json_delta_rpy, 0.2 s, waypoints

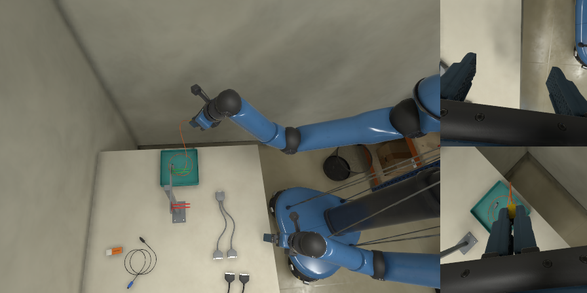R 680 -457 312, 40 -31 -86, -70 -71 -7, 9. L 458 0 77, 18 -18 -97, -90 36 -23, 94. Camera 760 -9 1117, -16 -38 -91, -96 26 6

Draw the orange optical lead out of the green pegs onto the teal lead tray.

{"right": {"position": {"x": 1.1, "y": -11.2, "z": -36.3}, "rotation": {"roll": 0.5, "pitch": 1.0, "yaw": 3.0}, "grip": 0.00}, "left": {"position": {"x": 0.1, "y": 0.0, "z": -0.1}}}
